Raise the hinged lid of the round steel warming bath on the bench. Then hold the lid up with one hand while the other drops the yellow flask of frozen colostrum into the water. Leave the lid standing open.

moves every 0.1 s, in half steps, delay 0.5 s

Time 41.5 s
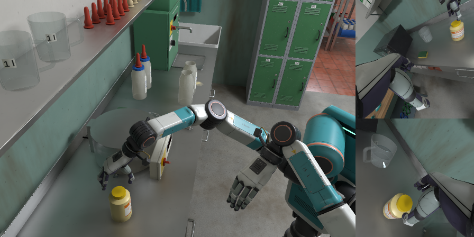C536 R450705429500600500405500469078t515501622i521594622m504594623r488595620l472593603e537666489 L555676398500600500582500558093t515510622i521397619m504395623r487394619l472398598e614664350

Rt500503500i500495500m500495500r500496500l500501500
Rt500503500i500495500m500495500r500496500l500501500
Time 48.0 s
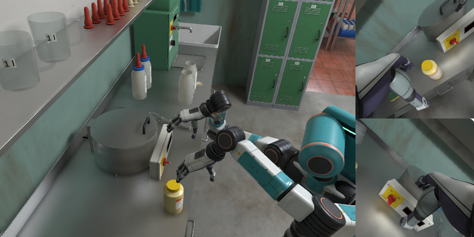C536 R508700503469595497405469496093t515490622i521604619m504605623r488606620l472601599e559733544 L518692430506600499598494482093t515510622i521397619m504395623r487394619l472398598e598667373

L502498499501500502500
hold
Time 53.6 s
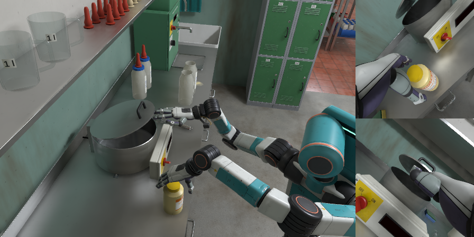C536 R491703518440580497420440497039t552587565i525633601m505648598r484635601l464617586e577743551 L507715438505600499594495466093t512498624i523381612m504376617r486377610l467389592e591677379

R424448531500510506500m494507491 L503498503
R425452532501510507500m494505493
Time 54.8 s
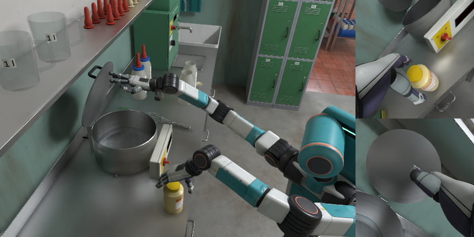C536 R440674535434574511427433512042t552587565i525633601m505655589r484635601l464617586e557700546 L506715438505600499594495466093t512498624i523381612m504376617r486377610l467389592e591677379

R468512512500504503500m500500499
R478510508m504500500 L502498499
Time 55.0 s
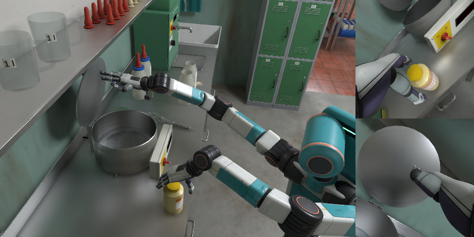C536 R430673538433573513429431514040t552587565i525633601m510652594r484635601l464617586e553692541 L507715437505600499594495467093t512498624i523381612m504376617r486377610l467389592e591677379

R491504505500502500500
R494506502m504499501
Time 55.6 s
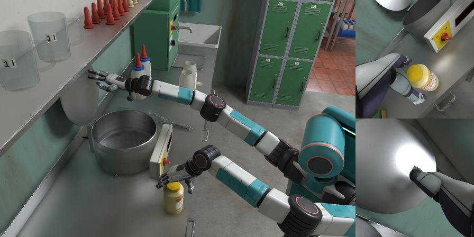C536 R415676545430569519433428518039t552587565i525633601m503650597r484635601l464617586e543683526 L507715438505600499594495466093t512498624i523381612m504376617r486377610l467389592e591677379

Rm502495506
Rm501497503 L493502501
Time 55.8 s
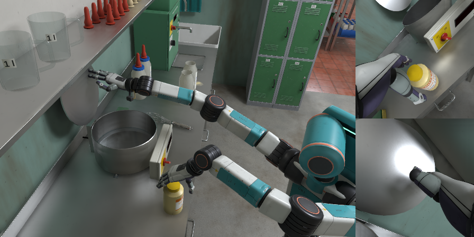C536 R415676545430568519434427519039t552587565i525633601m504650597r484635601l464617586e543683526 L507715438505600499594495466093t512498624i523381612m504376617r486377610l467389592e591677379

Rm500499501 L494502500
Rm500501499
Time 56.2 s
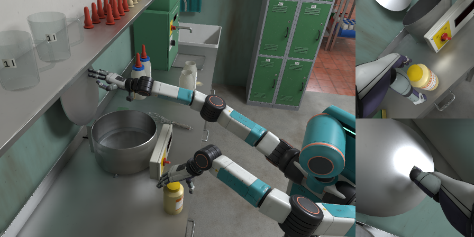C536 R415675545429567519435426519039t552587565i525633601m505649598r484635601l464617586e543684526 L507715438505600499594495466093t512498624i523381612m504376617r486377610l467389592e591677379

Rm500503496 Lt504515497i499511506m500517506
Rm501502497 Lt503508498m500518506
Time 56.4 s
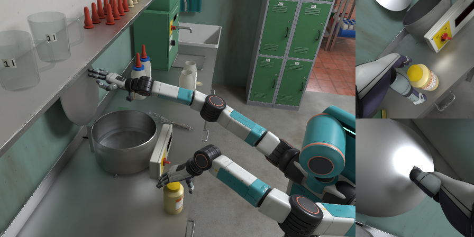C536 R414675545428567519436426519038t552587565i525633601m505648599r484635601l464617586e543684526 L507715437505600499594495466093t512498624i523381612m504376617r486377610l467389592e591677379

Rm502501499 Lt501500498i499511505m500518505
Rm503499502 Lt497492502i499512505m500514503
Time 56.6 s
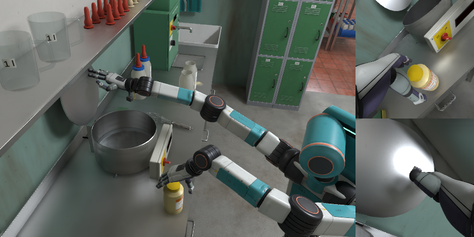C536 R414675545428567519436426518039t552587565i525633601m504648599r484635601l464617586e543684526 L507715437505600499594495466093t512498624i523381612m504376617r486377610l467389592e591677379

Rm503497504 Lt496475505i499511504m500511501
Rm504495506 Lt500463503m500508500
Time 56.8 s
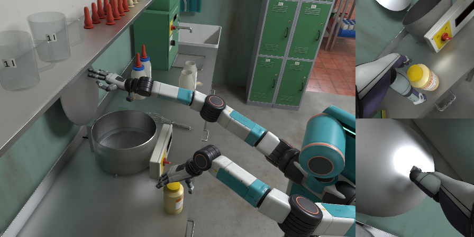C536 R414676545429567519435426518040t553587565i525633601m504650596r484635601l464617586e543684526 L507715437505600499594495466093t512499624i523381612m504377618r486377610l467389592e591677379

Rm504494507 Lt503461499i500507502
Rm504493507 Lt504471496i500513503m500507499
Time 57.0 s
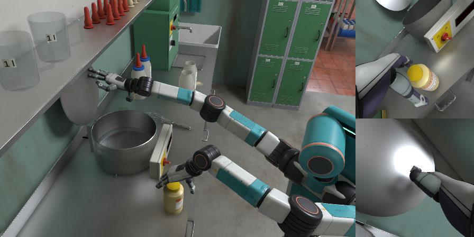C536 R414676545429568519435426519040t552587565i525633601m504652594r484635601l464617586e543684526 L507715437505600499594495466093t515507623i522391617m504392623r486377610l467389592e591677379

Rm504493507 Lt503482496i500513503m500507499
L498502501t502487496i500511502m500508499
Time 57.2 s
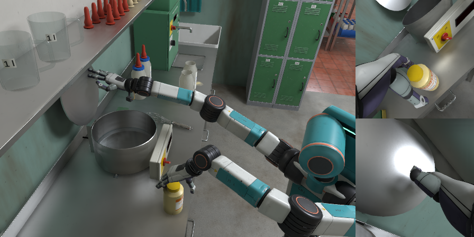C536 R414676545429568519435427519040t552587565i525633601m504652595r484635601l464617586e543683526 L507715437505600499594495466089t513502624i521396619m504399624r486377610l467389592e591677379

Rm503493508 Lm501509499
Lt501485496i500508502m501510499
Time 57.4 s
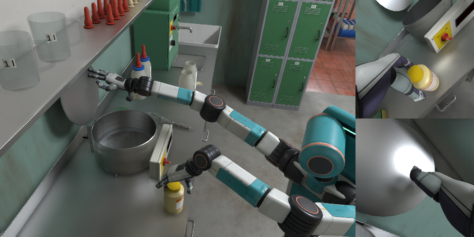C536 R414676545429568519435426519040t552587565i525633601m504651596r484635601l464617586e543683526 L507715437505600499594495466070t511486627i521400620m504403624r486377610l467389592e591677379

Lt500489497i499509502m501511499
Lt504511498m501512499
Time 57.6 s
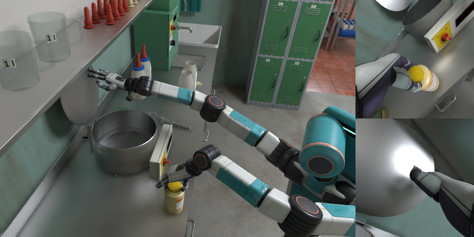C536 R414675545429568519435426519039t552587565i525633601m505650596r484635601l464617586e543683526 L507715437505600499594495466047t514465625i522402621m504405623r486377610l467389592e591677379

Lm501513499
Rm503494507 Lt502506497i500505501
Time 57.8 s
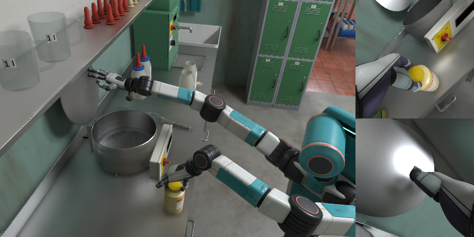C536 R414675545429568519435426519039t552587565i525633601m505650596r484635601l464617586e543683526 L507715438505600499594495466046t514466625i522404621m504406623r486377610l467389592e591677379

Lt495499497i501497499m501504500
Rm503495506 Lt492502497i500501500m501496501
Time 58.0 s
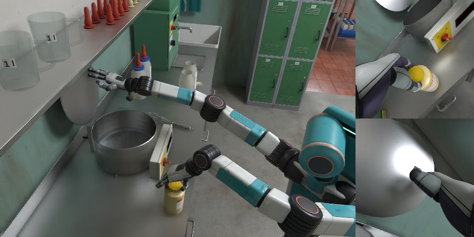C536 R414675545429568519435426519039t552587565i525633601m504650597r484635601l464617586e543683526 L507715438505600499594495466046t514467625i522404621m504407623r486377610l467389592e591677379

Rm503495505 Lt489503496m500489501
Rm503497503 Lt490504496m499485500
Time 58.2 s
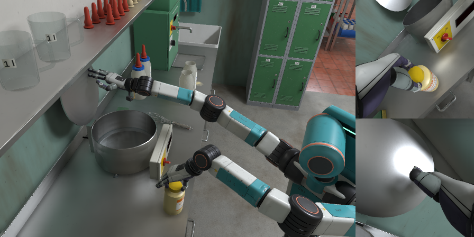C536 R414675545429567519435426519039t552587565i525633601m504649597r484635601l464617586e543683526 L506715437505600499594495466048t516472625i521408622m504412622r486377610l467389592e591677379

Rm503501498 Lt499504498m499496500
Rm503500499
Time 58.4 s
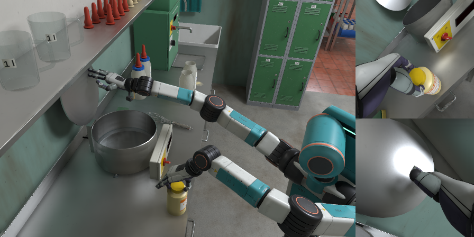C536 R414675545429567519435426519039t552587565i525633601m504649598r484635601l464617586e543683526 L507715437505600499594495466049t518478624i521412623m504416622r486377610l467389592e591677379

Rm503499500
R500510497m503498502
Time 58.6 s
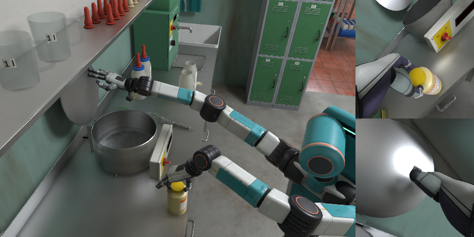C536 R414675545429567519435426519039t552587565i525633601m504649598r484635601l464617586e543683526 L507715437505600499594495466050t513477622i522409623m505415623r486377610l467389592e591677379

R502510496m502497504
Rm502495506
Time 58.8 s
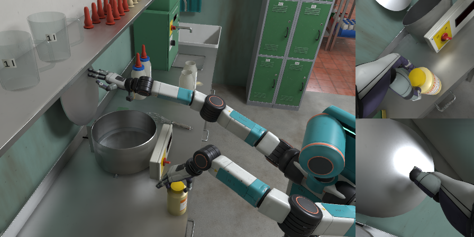C536 R414675545429567519435426519039t552587565i525633601m504650597r484635601l464617586e543683526 L507715438505600499594495466055t507480620i521412623m505407623r486377610l467389592e591677379

Rm504495506
R502510499m505495506
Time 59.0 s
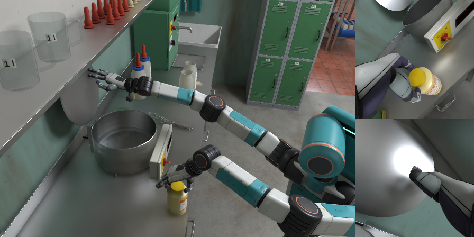C536 R414676545429567519435426519040t553587565i525633601m505651595r484635601l464617586e542684526 L506715438505600499594495466057t508482619i521412623m504407623r486377610l467389592e590677379

Rm508495506 Lt506499502i500501500m500508500
Rm508495506 Lt507480500i500503500m500510500
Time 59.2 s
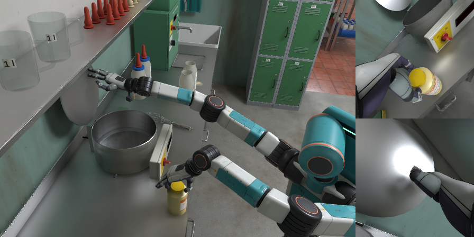C536 R414676545428567519436426519040t552587565i525633601m504650595r484635601l464617586e542684526 L506715437505600499594495466057t509482619i521412623m504408623r486377610l467389592e591677379

R502512499m508495506 Lt507469496i500506500m500509500
R502510496m505495506 L499500498t505469494
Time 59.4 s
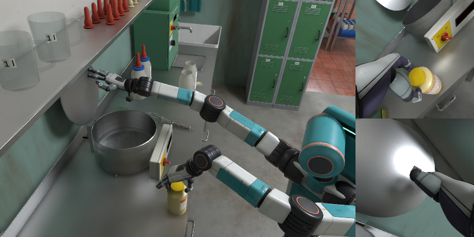C536 R414676545429568519435426519040t552587565i525633601m503651595r484635601l464617586e542683526 L507715437505600499594495467058t509482619i521411623m504408623r486377610l467389592e591677379

R498510491m499495506 L497502497t505466490i499509500m500509499
Rm495494507 L497502497t503466489i499516501m500514498
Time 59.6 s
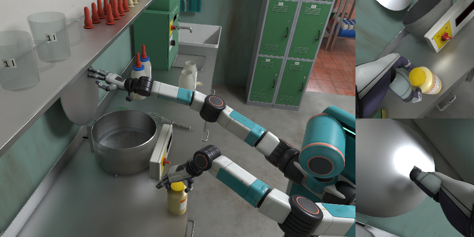C536 R414676545429568519435426519040t552587565i525633601m503650595r484635601l464617586e542683526 L507715437505600499594495466058t509482619i521411623m504408623r486377610l467389592e591677379

Rm493493508 Lt502466488
R499512496m493493508 L496502498t500465487
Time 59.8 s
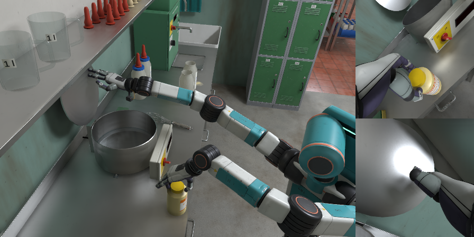C536 R415676546429568519435427519040t552587565i525633601m508650596r484635601l464617586e543683526 L507715438505600499594495466047t514476621i521413623m504415623r486377610l467389592e591677380

R499512498499500493500 Lt498465487
R500514503m500493507 Lt497465486i499520501
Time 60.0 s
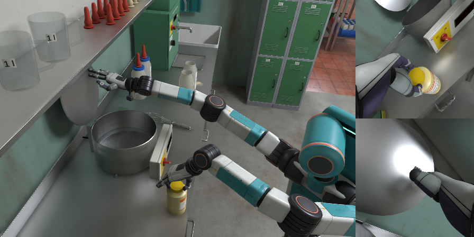C536 R415676546430568519434427519040t552587565i525633601m508651596r484635601l464617586e543683526 L507715438505600499594495466045t516470622i522409622m504411624r486377610l467389592e591677380

R501514504m504494506
Rm508498502 L497506500
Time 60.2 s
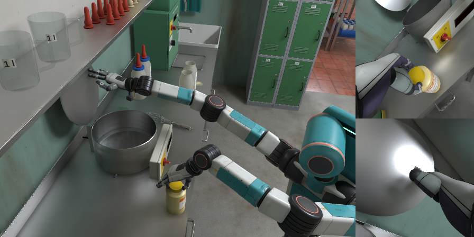C536 R415676545429568519434427519040t552587565i525633601m505650596r484635601l464617586e543683526 L507715438505600499594495466044t516468622i521407622m503410623r486377610l467389592e591677380

Rm510496503
Rm511496503 L496504498
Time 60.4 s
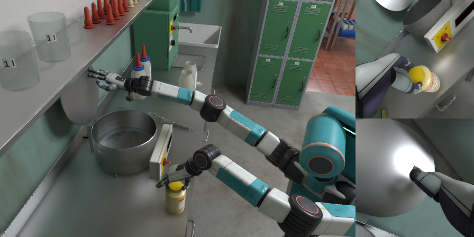C536 R414675544429568519435427518039t552587565i525633601m501650597r484635601l464617586e542683526 L507714438505600499594495466044t516467623i521407622m503410623r486377610l467389592e591677380

Rm510495505 L496496498
Rm508494506 L496484498
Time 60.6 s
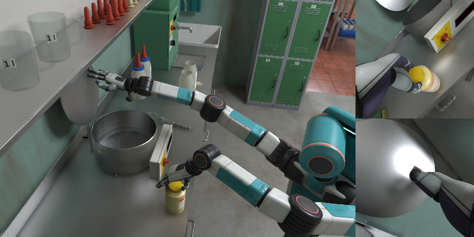C536 R414675544429568519435426518039t552587565i525633601m500649598r484635601l464617586e542683526 L507714438506600499594494466044t514467624i521407622m503409623r486377610l467389592e591677380

Rm505495506 L492472499
Rm502495506 L488462502
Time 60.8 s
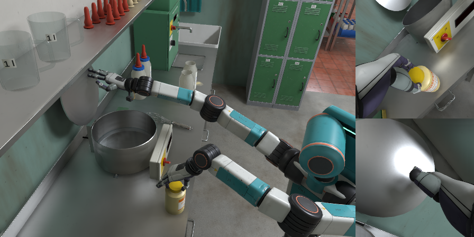C536 R414675545429568520435426518039t552587565i525633601m502650597r484635601l464617586e543683526 L507714438506600499594494466044t512467624i521407622m503409623r486377610l467389592e591677380

Rm499495506 L490458503
Rm496495506 L491466502
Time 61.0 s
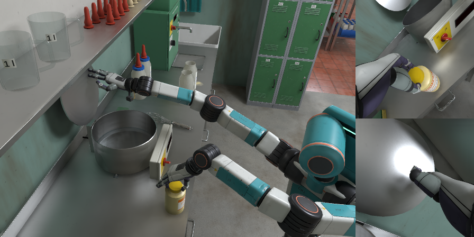C536 R414676545429568519435427519040t552587565i525633601m507651595r484635601l464617586e543683526 L507714438506600498594494466044t511467624i521408622m503409623r486377610l467389592e591677380

Rm495495506 L493482501
Rm495495506 L496494501
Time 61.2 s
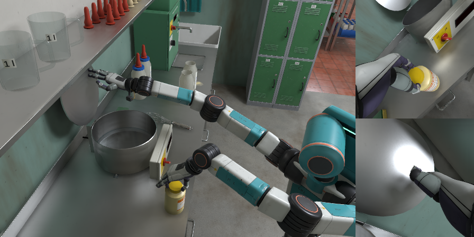C536 R414676546429568519435427520040t552587565i525633601m508651595r484635601l464617586e543683526 L507713438506600498594494466044t509468624i521408622m503409623r486377610l467389592e591677380

Rm498495506
Rm501495505
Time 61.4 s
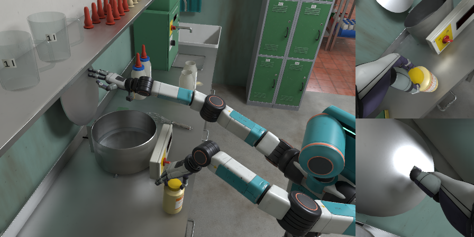C536 R414676545429568519435426520039t552587565i525633601m507650596r484635601l464617586e543683526 L506710438506600499594494466044t508468624i521408622m503408623r486377610l467389592e591676383

Rm504496505
Rm507496505
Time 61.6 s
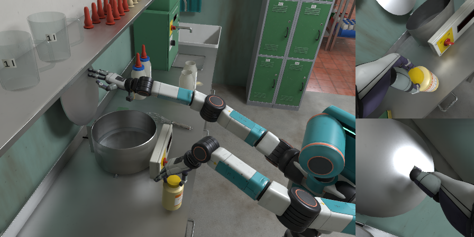C536 R414675545429567519436426519039t552587565i525633601m505649597r484635601l464617586e543683526 L505706438505600499594494466044t508468624i521408622m503408623r486377610l467389592e591675385

Rm508496505
Rm509495505 L500496503
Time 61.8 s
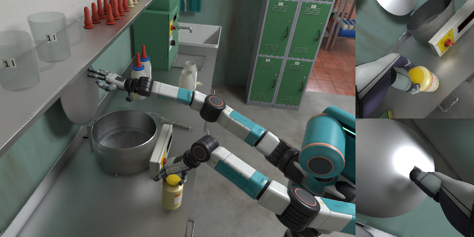C536 R414675545428567520435426518039t552587565i525633601m502649597r484635601l464617586e543683526 L504705438506600499594494466044t508467624i521408622m503408623r486377610l467389592e590675385

Rm508496504
Rm506498501
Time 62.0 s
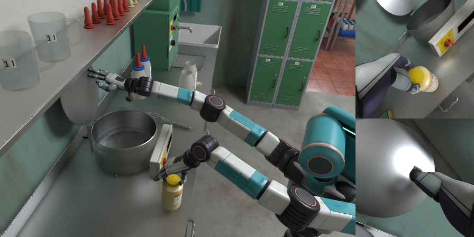C536 R414675545429567520435426518039t552587565i525633601m502650597r484635601l464617586e543683526 L504705438505600499594494466044t508467624i521408622m503408623r486377610l467389592e591675385

Rm503498502
Rm500497503
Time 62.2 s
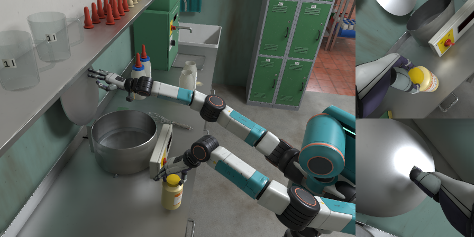C536 R414676545429567520435426518039t553587565i525633601m503650597r484635601l464617586e543683526 L504705438505600499594494466044t508467624i521408622m503408623r486377610l467389592e591675385

Rm498496505 L498492501501502504500
Rm496495506 L497484503505502509500
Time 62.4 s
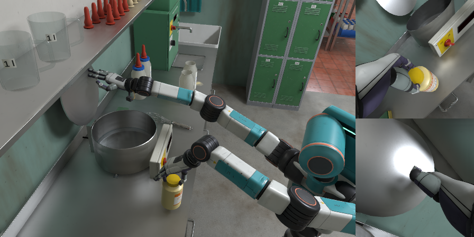C536 R414676545429568520435426519039t552587565i525633601m506650597r484635601l464617586e543683526 L505705438505600499594494466044t508467624i521408622m503408623r486377610l467389592e591675385

R502510496m496494507 L497474503508502512500
Rm497493508 L500468506510504515500e512484474
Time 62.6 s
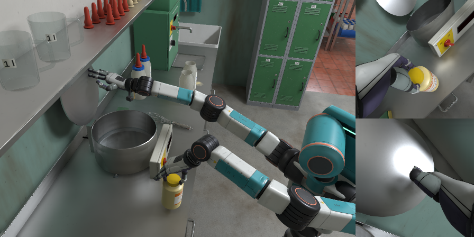C536 R414676546429568519435426519040t552587565i525633601m507651596r484635601l464617586e543683526 L505705438505600499594494466044t508467624i521408622m503408623r486377610l467389592e591675385

Rm499493508 L500462506510506518500
Rm502493508 L498458507512506521500
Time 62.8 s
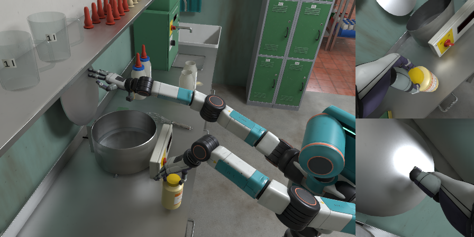C536 R414676545429568519435426519040t552587565i525633601m507651595r484635601l464617586e543683526 L505705438505600499594494466044t508467624i521408622m503408623r486377610l467389592e591675385

R503512500m505494507 L496454508515506524500e520480468
Rm507493507 L499450508515508527500e521478466
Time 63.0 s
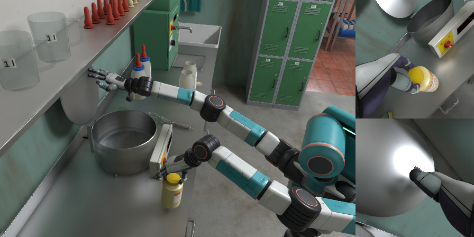C536 R414676545429567519435426519040t552587565i525633601m504650596r484635601l464617586e543683526 L504704438502600500594498465044t508467624i521408622m503408623r486377610l467389592e591674384

Rm509493508 L501448510515508527500e518486469
Rm509493507 L496450511516508525500
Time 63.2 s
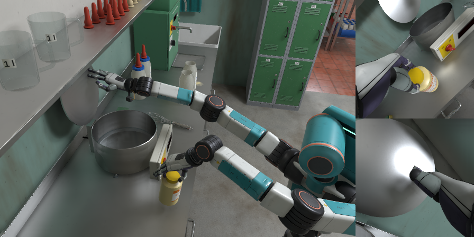C536 R414676545429567520435426518040t552587565i525633601m502650596r484635601l464617586e543683526 L504701439497600503593504464044t508468624i521408622m503408623r486377610l467389592e592673381

L493454514518508527500e512496477
R502510496m505493507 L493460519516508528500e514488483
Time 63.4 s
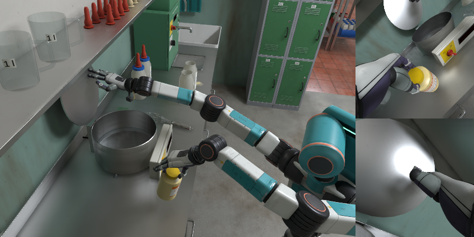C536 R414676545429568520435426518039t552587565i525633601m502650597r484635601l464617586e543683526 L504695440487599509591515462044t508468624i522408622m503408623r486377610l467389592e595670376

R502510496m503493507 L492464525516508528500e509490489
Rm500494506 L489470530516508528500e502498496
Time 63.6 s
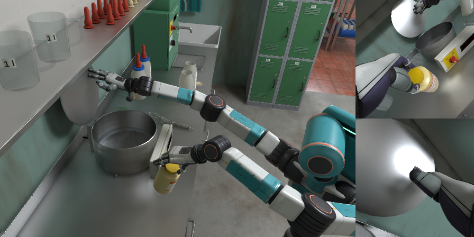C536 R415676545429568519435427519039t552587565i525633601m505650597r484635601l464617586e543683526 L503690442478596515588526460044t507468624i522409622m503409623r486377610l467389592e597669372

Rm497494506 L484478534516508528500
Rm494496504 L482484541519508529500
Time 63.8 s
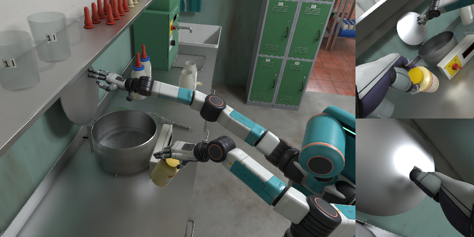C536 R415676545429568519435427519039t552587565i525633601m506650597r484635601l464617586e543683526 L502685443470593522584537459044t507468624i522409622m503409623r486377610l467389592e598669370

Rm493496504 L482490550519508529500
Rm493497503 L479498559516508528500
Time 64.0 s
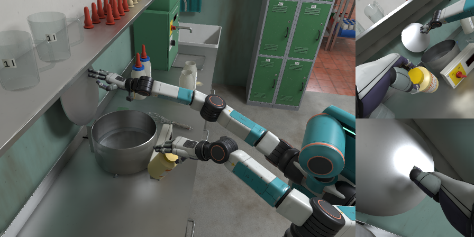C536 R415676545429568519435427519039t552587565i525633601m508649598r484635601l464617586e543683527 L502681445463589526579545459044t507468624i522409622m503409623r486377610l467389592e599668369

Rm495496504 L476506565516510528500
Rm498495506e499502498 L472508566517508530500e447612537
